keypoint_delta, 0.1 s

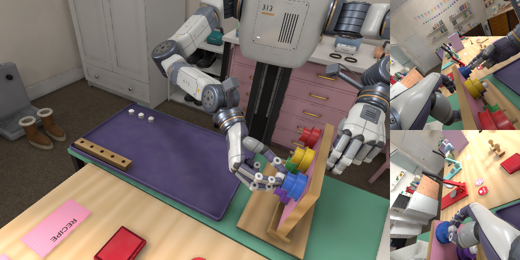R 188 376 356, 85 20 -49, -52 42 -74, 13, tips 15 33 124, 24 59 125, 6 62 124, -10 42 58, -21 41 53. L 320 373 399, -26 95 -18, 45 29 85, 46, tips 15 -16 124, 23 -77 125, 7 -77 125, -10 -40 66, -21 -39 59. Base. Camera 535, 3 60 80, 100 -6 0

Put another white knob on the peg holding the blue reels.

R501500500492506490506496509t500503499i500498500m500498499r500500500l500500499 L500500500501501504497498496t500501500i500499500m500500500r500500500l500500499
